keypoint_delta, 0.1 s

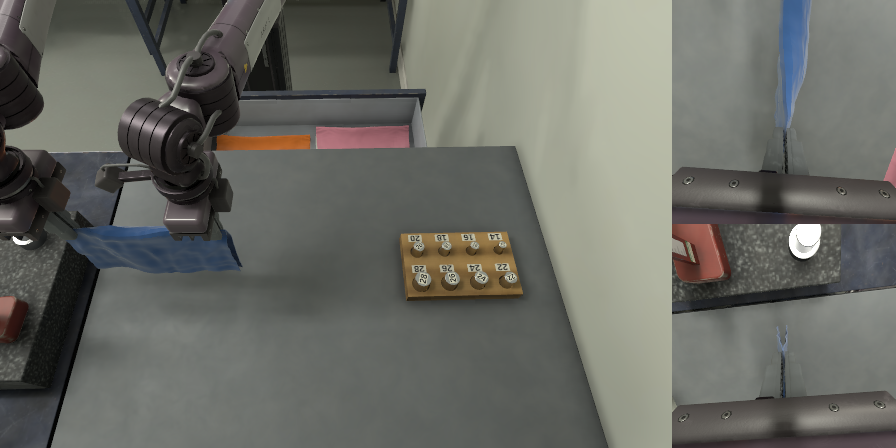R -396 537 291, 0 100 1, 0 -1 100, 2. L -180 540 292, 0 100 0, 0 0 100, 2. Base. Camera 1626, 1 87 49, 100 -1 0

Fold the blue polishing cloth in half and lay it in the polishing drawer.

R501497505499501504499501495 L501497505499501494499500503 B499500500
